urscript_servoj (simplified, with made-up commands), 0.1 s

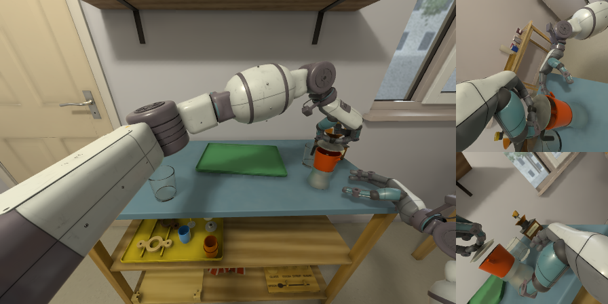R joints 47 21 14 114 55 -56 58, 791 -298 944, 49 85 -20, 87 -50 0, 95, tips 21 0 153, 34 115 155, 9 116 154. L joints 128 12 -78 75 96 -60 -47, 849 -217 1071, 44 -8 -90, 17 98 -1, 7, tips 25 -35 133, 27 -69 135, 9 -54 83. Torso joints 325. Camera 255 23 1302, 85 22 -47, 25 -97 0
right: servoj([0.8239, 0.3615, 0.2491, 1.9938, 0.9585, -0.9794, 1.0141])
right: rq_move(52)
right: set_thumb([0.021, 0.000, 0.153])
right: set_index([0.034, 0.115, 0.155])
right: set_middle([0.009, 0.116, 0.154])
left: servoj([2.2384, 0.2108, -1.3547, 1.3015, 1.6740, -1.0402, -0.8156])
left: rq_move(241)
left: set_thumb([0.025, -0.035, 0.133])
left: set_index([0.027, -0.069, 0.135])
left: set_middle([0.009, -0.054, 0.083])
set_torso([0.325])

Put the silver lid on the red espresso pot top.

right: rq_move(51)
right: set_thumb([0.022, 0.000, 0.154])
left: servoj([2.2351, 0.2100, -1.3530, 1.2995, 1.6786, -1.0422, -0.8153])
left: rq_move(246)
left: set_thumb([0.025, -0.036, 0.132])
left: set_index([0.028, -0.067, 0.134])
left: set_middle([0.009, -0.055, 0.083])
